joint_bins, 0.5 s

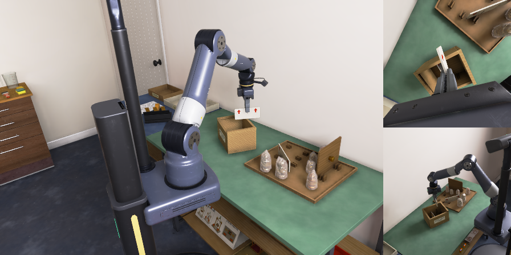R joints -31 44 69 0 66 55, 516 274 203, 1 0 -100, -41 -91 -1, 3. Torso joints 562. Base. Camera -238 -882 782, 33 84 -43, 91 -40 -9

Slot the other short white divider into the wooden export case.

115 116 157 127 112 151 0 128 128 128 128
